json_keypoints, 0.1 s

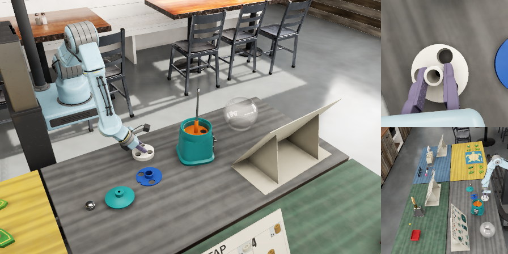R 198 -478 33, 62 -14 -77, -22 -98 0, 24. Base. Camera -203 -1424 879, 45 68 -58, 84 -53 3
{"arm": {"points": [124.0, -461.0, 126.2, 202.9, -456.5, 33.2, 193.2, -499.6, 33.4]}, "base": [0.0, 0.0, 0.000]}

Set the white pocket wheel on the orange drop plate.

{"arm": {"points": [126.3, -460.8, 132.2, 202.5, -468.6, 39.3, 197.9, -488.3, 39.3]}, "base": [-0.2, 0.0, 0.000]}
